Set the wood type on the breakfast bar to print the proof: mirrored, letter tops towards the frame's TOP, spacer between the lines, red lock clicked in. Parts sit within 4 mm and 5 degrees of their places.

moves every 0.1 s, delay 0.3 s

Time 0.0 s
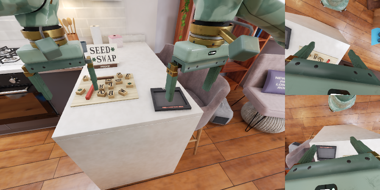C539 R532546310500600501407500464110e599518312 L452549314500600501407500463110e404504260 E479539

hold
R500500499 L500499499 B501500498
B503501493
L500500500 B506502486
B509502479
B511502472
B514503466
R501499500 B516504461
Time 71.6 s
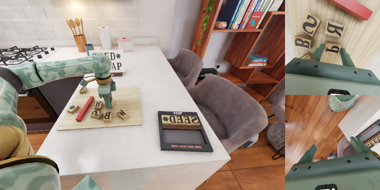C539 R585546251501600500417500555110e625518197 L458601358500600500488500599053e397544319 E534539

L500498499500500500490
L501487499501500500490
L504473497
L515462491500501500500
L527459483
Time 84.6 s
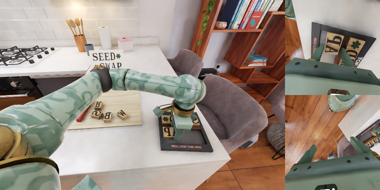C539 R585546251501600500417500555110e625518197 L534602316501600500503500600054e465552337 E534539

L477470509500492500500
L464474515500485500500
L454485519500479501500e452487503
L448495521500475501500e445495499
L447500521500473501500
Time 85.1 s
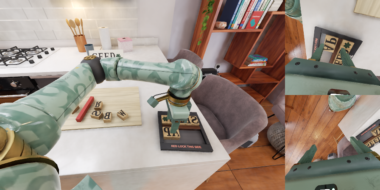C539 R585546251500600500417500555110e625518197 L525590320501600501490499600054e454542339 E534539

L447502521499472501500
L446504521499472501500
L448505520500474501500
L452505519500477501500
L461506516500482501500
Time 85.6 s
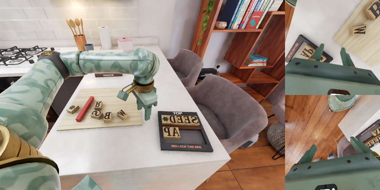C539 R585546251500600500417500555110e625518197 L496589332501600500443500582054e423540335 E534539

L472507511500490501500
L484506506500496500500
L493503503
hold
hold
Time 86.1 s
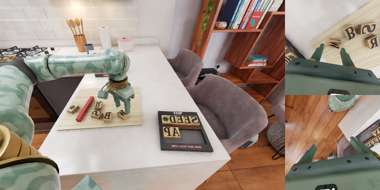C539 R585546251500600500417500555110e626518197 L478592339500600500423500564054e408541327 E534539

hold
L501506500
L501512500
L500514500
L500514500
L500512500
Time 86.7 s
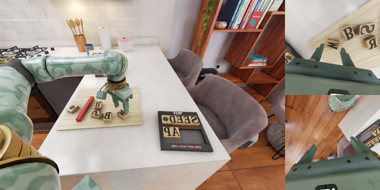C539 R585546251501600500417500555110e625518197 L477595340500600500423500564054e406542326 E534539

L500509500
L500505499
hold
hold
hold
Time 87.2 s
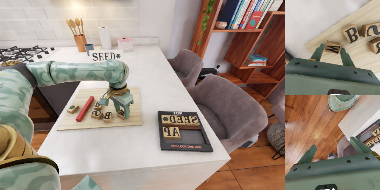C539 R585546251501600500417500555110e625518197 L477601340500600500423500564054e406544326 E534539

L500499500500500500460
L500499500500500500460
L500500500500500500460
L500500499500500500490
L500492499500500500490
L502479499500500500490
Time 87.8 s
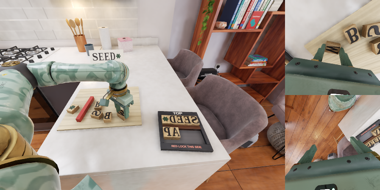C539 R585546251501600500417500555110e625518197 L478601340500600500423500564045e406544326 E534539

L511467496500502500500
L524459491500506501500
L539465485500513501500
L552481480500520500500
L559495477500525499500
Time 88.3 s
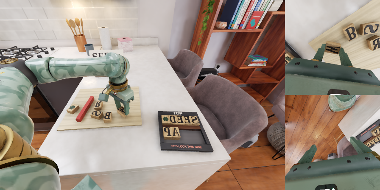C539 R585546251501600500417500555110e626518197 L480593339501600500424501565045e408541327 E534539

L561503477500528499500
L561508476500528499500
L561510476500528499500
L559512477500527499500e563517498
L557514478500525498500e559521493
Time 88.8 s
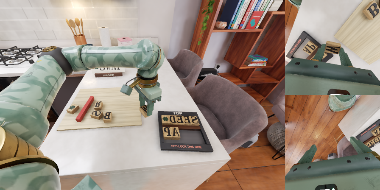C539 R585546251501600500417500555110e625518197 L508584328499600500454499589045e437537338 E534539

L547515481500519498500e546519491
L532516487500510499500e532516491
L518512493500504499500
L506506497
hold
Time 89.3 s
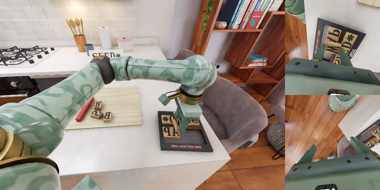C539 R585546251501600500417500555110e625518197 L538591317500600500499500600045e470544337 E534539

hold
hold
L500500500
hold
L499502500
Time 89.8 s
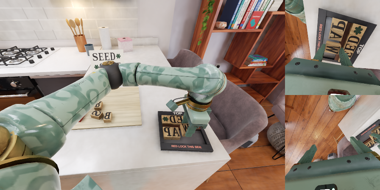C539 R585546251501600500417500555110e625518197 L543594315500600500503500600045e474547335 E534539

L499505500
L500509500
L500513500
L499514499
L499511500
L498507502
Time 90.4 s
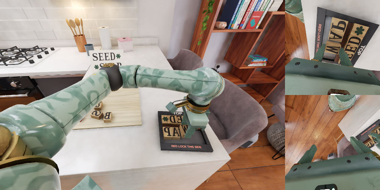C539 R585546251501600500417500555110e625518197 L543597315500600500503500600045e474549335 E534539

L497504503
L497502502
hold
L499500501501500500500
hold
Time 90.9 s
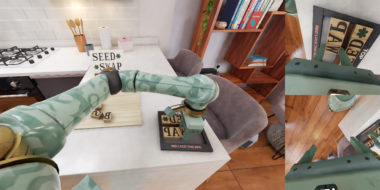C539 R585546251501600500417500555110e625518197 L543602316501600500503500600045e473553335 E534539

L499500501500500500510
L499500501500500500509
hold
hold
L500497499
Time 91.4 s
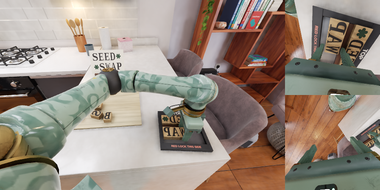C539 R585546251501600500417500555110e625518197 L542602316501600500503500600054e472553335 E534539

L497487500
L492476501500499500500
L477469505500496500500
L461468509500491500500
L449476512500485500500e451481508
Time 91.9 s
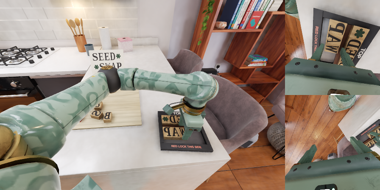C539 R585546251500600500417500555110e625518197 L541597316501600500503500600054e471549336 E534539

L442486514500479501500e442488505
L439494515499475501500
L438499515499473501500
L437502514500472501500
L437503514500471501500
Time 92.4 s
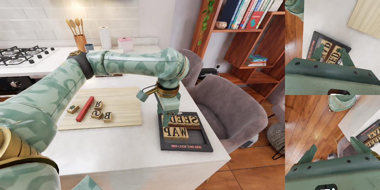C539 R585546251500600500417500555110e625518197 L513586323501600501471500596054e443539339 E534539

L438504514499470501500
L438505514499470501500
L438506514500471501500
L438506514500472501500
L441507514500475501500
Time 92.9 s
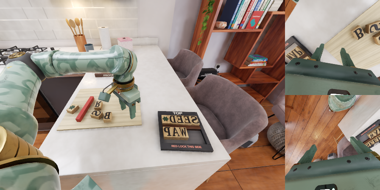C539 R585546251500600500417500555110e625518197 L479588331501600500425501566054e407539326 E534539

L445507513500479501500
L457508509500486502500
L471507506500492501500
L486504504
hold
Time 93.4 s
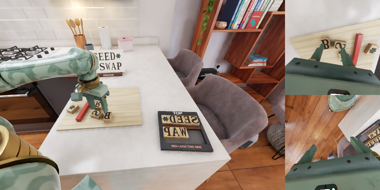C539 R585546251500600500417500555110e626518197 L452591337501600500405501532054e387541308 E534539

L499500500500500501500
hold
L500501500
L500506500
L500512500
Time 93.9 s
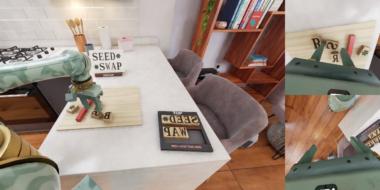C539 R585546251501600500417500555110e625518197 L446593338500600500404500528054e383541302 E534539

L500514500
L500514500
L500511500
L499509499
hold
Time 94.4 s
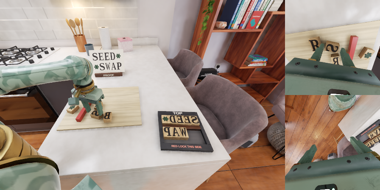C539 R585546251501600500417500555110e625518197 L446599339500600500404500528054e384541303 E534539

hold
hold
L500500500500500500460
L500500500500500500460
L500500500500500500460
L500499500500500500490
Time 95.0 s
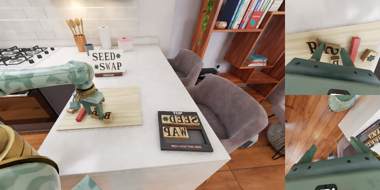C539 R585546251501600500417500555110e625518197 L446601339500600500404500528054e383541302 E534539

L501493500500500500490
L502481499500500500490
L510470497500502500500
L522462494500505500500
L537465491500511500500
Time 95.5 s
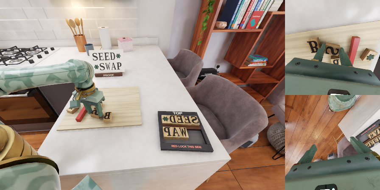C539 R585546251501600500417500555110e625518197 L446599339500600500404500528044e384541303 E534539

L550476489500518500500
L558488487500522500500e544494544
L560496486500523500500e548492541
L560500485500523499500e554497537
L560503485499524499500e556499532
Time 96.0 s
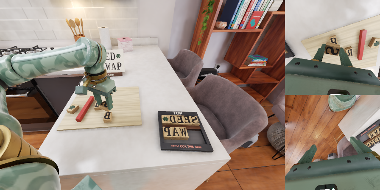C539 R585546251501600500417500555110e625518197 L469583334500600500414499551044e399539320 E534539

L560504485499524499500e560503527
L560505485500525499500e562505521
L560506485500525499500e563507515
L560506485500525498500
L560507486501525498500
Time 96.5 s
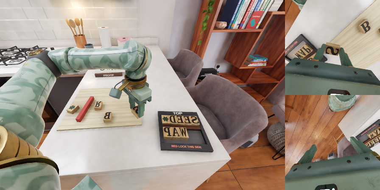C539 R585546251501600500417500555110e625518197 L502584326499600500446500584044e431538337 E534539

L560508486501524499500
L559509486500522499500e560516491
L556512487500520499500
L545514489500515498500
L530514493501508498500
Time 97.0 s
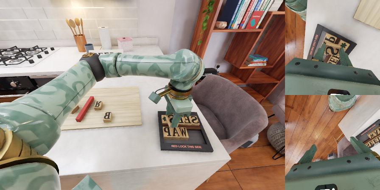C539 R585546251501600500417500555110e625518197 L535588318500600500489500599044e466544337 E534539

L516511497
L506506499
L501501500500500500500
hold
hold
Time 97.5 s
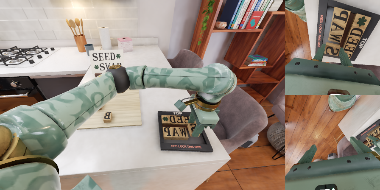C539 R585546251501600500417500555110e625518197 L550594315501600501503499600044e480550333 E534539

L499500500
hold
L498500500
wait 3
L500502500
L500506500
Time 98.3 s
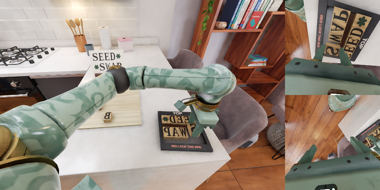C539 R585546251501600500417500555110e625518197 L549594315501600501503499600044e480550333 E534539

L500511500
L500514500
L500513500
L499511500
L498508501
L497504503
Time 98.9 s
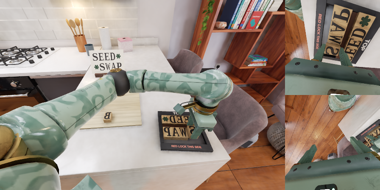C539 R585546251500600500417500555110e625518197 L550600315501600501503499600044e480554332 E534539

L497501502
hold
hold
hold
L498501501500500500510
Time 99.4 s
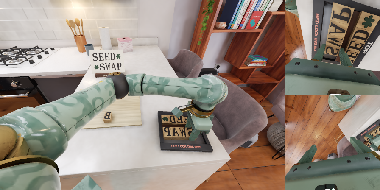C539 R585546251500600500417500555110e625518197 L549602316501600500503499600044e478556333 E534539

L498501501500500501509
hold
L500500500500500500500
L499493500e499499501
L496481501e498490503
L485472503e488481508
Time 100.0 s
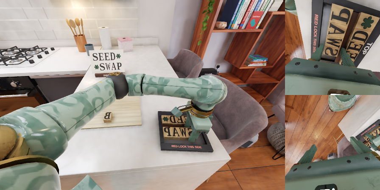C539 R585546251501600500417500555110e626518197 L549603316500600500503500600053e478556332 E534539

L469467507e473476512
L455471511500502500500e458479514
L446480514500503500500e448486512
L441489515499503501500e442494508
L439494515499504501500e438498503
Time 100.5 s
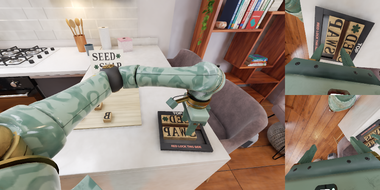C539 R585546251500600500417500555110e625518197 L539590318501600501504499600053e466547337 E534539

L438497514500505501500e437500497
L438499514500504501500e437502491
L439501515500504501500
L439503515499505501500
L438503515499505501500
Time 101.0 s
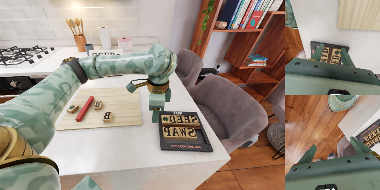C539 R585546251500600500417500555110e625518197 L510585325502600501510499599053e439546338 E534539

L438503515500504501500
L438504515500504501500
L439504514500505501500
L439504515500505501500
L439504515500504501500
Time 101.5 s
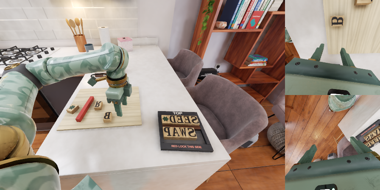C539 R585546251500600500417500555110e625518197 L476587334502600500518499598053e405545325 E534539

L440504515500504501500
L440504515500504501500
L441505514500504501500
L444506513501504501500e488495473
L453506511
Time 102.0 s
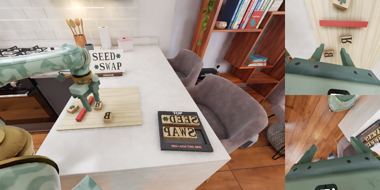C539 R585546251500600500417500555110e626518197 L443589342501600500527500596053e383536301 E534539

L466506508500501500500
L481504505
L493501502
hold
hold
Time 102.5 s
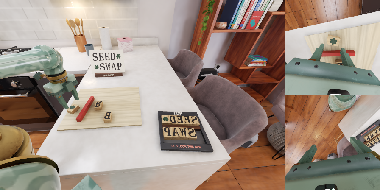C539 R585546251501600500417500555110e626518197 L414593349501600500532500595053e377533287 E534539

hold
hold
hold
L501500500
L502499500
L501499500
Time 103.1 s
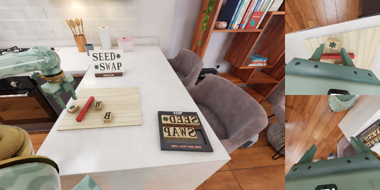C539 R585546251501600500417500555110e625518197 L413593349500600500532500595053e377533287 E534539

hold
hold
L500506500
L499512500
L499514499
L500514499
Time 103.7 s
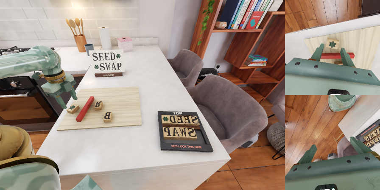C539 R585546251501600500417500555110e626518197 L414593349500600500532500595053e377533288 E534539

L500512499
L499509500
L500505500
hold
hold
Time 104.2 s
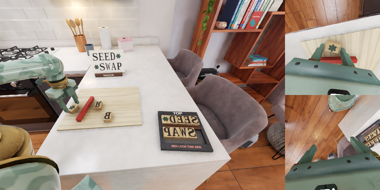C539 R585546251501600500417500555110e626518197 L414600349500600500532500595053e377534288 E534539

hold
hold
hold
L499499499
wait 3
L500500500500501500460
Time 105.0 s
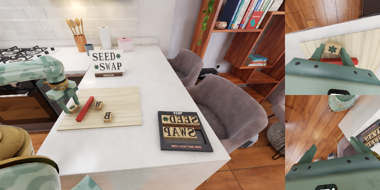C539 R585546251501600500417500555110e626518197 L414602349500600500532500595053e377534288 E534539

L500500500500501500460
L500500500500500500460
L500500500500500500490
L501493499500500500490
L502481499500500500490e498501496
L510469497
